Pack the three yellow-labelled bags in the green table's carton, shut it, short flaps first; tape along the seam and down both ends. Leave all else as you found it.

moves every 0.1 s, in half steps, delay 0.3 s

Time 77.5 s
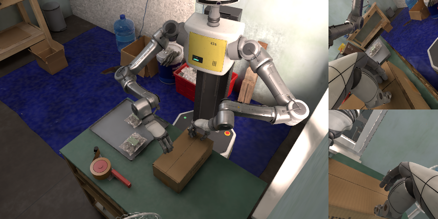C547 R492766434523594473547465419045t514520634i525582635m507582635r488582632e437746547 L539776457484598490575505434030t515470633i525425635m507423635r489423631e649731457

R441502479510536502500 Lt498509502
R441502479510536502500
R443502479510536504500 Lt498510501i501495500
R441504479512536504500 Lt498511501
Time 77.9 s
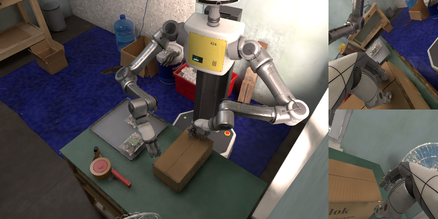C547 R480767430517595475527472408045t514520634i524582635m507582635r488582632e438747547 L539776458484598490575505434031t515471634i525425636m507423635r489423631e649731457

R441504479512536502500 Lt498512501
R441502479510536502500
R441502479510534504500 Lt498513502i500496501
R441502479512534504500 Lt498513502
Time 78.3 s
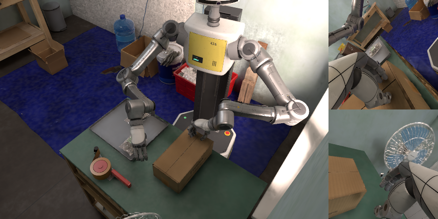C547 R467768426510598480501480402045t514520634i524582635m507582635r488582632e440746544 L539776458484598490575505434032t515471634i525424635m507423635r489423631e649731457

R443502479512536504500 Lt498514502
R443502479510536504500 Lt498514501
R443504479510536504500 Lt498515501
R441504479512536502500
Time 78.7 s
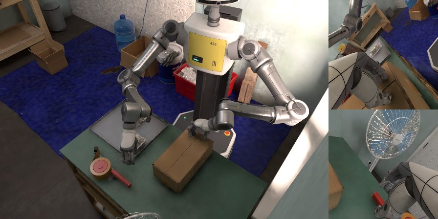C547 R454768422505599487475489404045t514520634i524582635m507582635r489582632e443744538 L538776458484598490575505434033t515472634i525423635m507423635r489423631e649731457

R443502479510534502500 Lt498514501
R450502481510530504500
R460502485508524504500
R470500489506518504500
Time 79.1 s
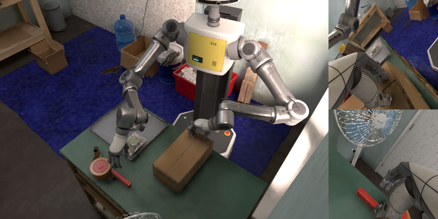C547 R441769417502600495450496413045t514520634i524582635m507582635r488582632e447739531 L538776458484598490575505434036t514475634i525423635m507423635r489423631e649731457

R484500494502510502500
R496498500500504502500 Lt498512501
Li500497501
hold
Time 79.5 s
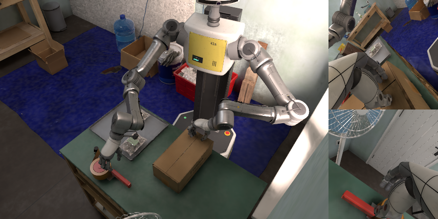C547 R432770414501600500437500423045t514520634i524582635m507582635r488582632e452733523 L538776458484598490575505434037t514476634i525423635m507423635r489423631e649731457

hold
Lt498511501i500497500
R500502500
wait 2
Li500498501
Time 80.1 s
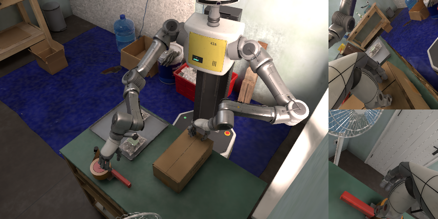C547 R432769415500600500436500423045t514520634i524582635m507582635r488582632e452732523 L538776458484598490575505434037t514476634i525423636m507423635r489423631e649731457

Lt498510501
hold
R500512500
R500536500 L504512498500498500500i500498500
R500560502
R500576502e516522500 Lt498509501
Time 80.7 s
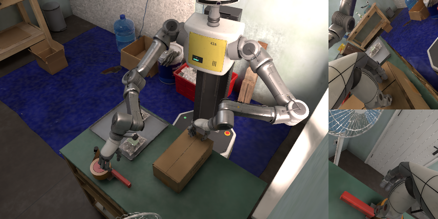C547 R432770414500600500436500423045t514520634i524582635m507582635r488582632e453733522 L538776458484598490575505434037t514476634i525423636m507423635r489423631e649731457

R500578502
R500568500
R500556502 Li500499500
R500548502 Lt499508501
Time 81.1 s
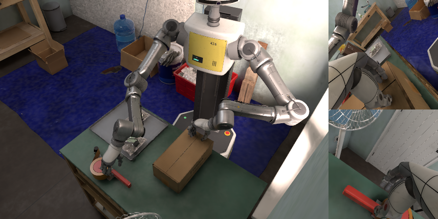C547 R432784414500600500436500423045t514520634i524582635m507582635r488582632e455737523 L538776458484598490575505434037t514476634i525423635m507423635r489423631e649731457

R500542502
R502538502
R500528502
R500512502 Li500500501
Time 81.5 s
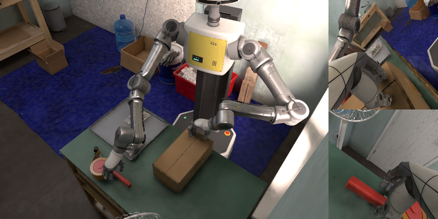C547 R432796414500600500436500423045t514520634i524582635m507582635r488582632e459741522 L538776458484598490575505434037t514476634i525423635m507423635r489423631e649731457

Lt499507501
hold
Rt501505500i500497500m500497500r500496500
Rt501506500i500495500m500495500r500495500
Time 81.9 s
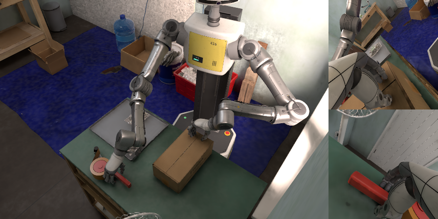C547 R432801414500600500436500423045t514520634i524582635m507582635r488582632e462742522 L538776458484598490575505434037t514476634i525423635m507423635r489423631e649731457

Rt501506500r500494500
Rt501505500i500495500m500495500r500494500
Rt501504500i500495500m500495500r500494500 Lt499506501
Rt501504500i500495500m500495500r500494500
Rt501504500i500495500m500495500r500494500
